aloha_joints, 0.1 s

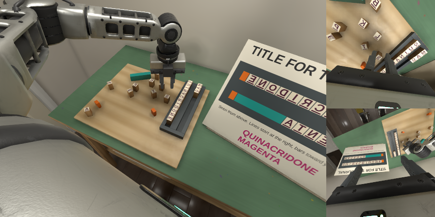R joints 142 0 -112 64 -35 98 -123, 402 28 463, 0 0 -100, 0 100 0, 110. L joints 80 49 -94 95 82 -79 -101, 467 244 83, 0 0 -100, 54 -84 0, 25. Torso joints 432. Base. Head 32 53. Camera 103 39 496, 51 31 -80, 52 -85 0
[1.399, 0.860, -1.638, 1.650, 1.440, -1.378, -1.762, 0.23, 2.475, 0.001, -1.951, 1.115, -0.618, 1.712, -2.141, 1.00, 0.432, 0.000, 0.000, 0.000, 0.550, 0.932]

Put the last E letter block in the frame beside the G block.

[1.376, 1.031, -1.625, 1.746, 1.431, -1.376, -1.600, 0.23, 2.475, 0.001, -1.951, 1.114, -0.619, 1.712, -2.141, 1.00, 0.432, 0.000, 0.000, 0.000, 0.550, 0.930]
